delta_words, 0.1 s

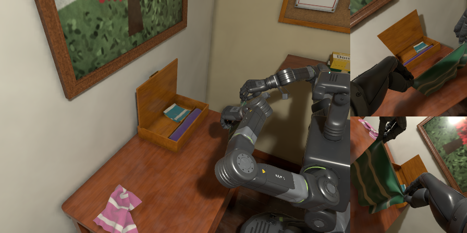R 350 739 1076, -39 88 27, -92 -35 -19, 0, tips 15 38 124, 21 51 126, 4 48 125, -12 47 122, -28 49 110. L 248 739 886, 1 97 24, 78 14 -62, 0, tips 15 -35 124, 21 -47 124, 4 -45 125, -13 -47 121, -28 -49 109. Camera 982, 0 62 78, 100 0 0

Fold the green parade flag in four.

R right 1 down 2 away 1 cw 1t503519492i498487494m501495498r500501500l500500500 L down 1t502483494i499508496m501503499r500500500l500500500
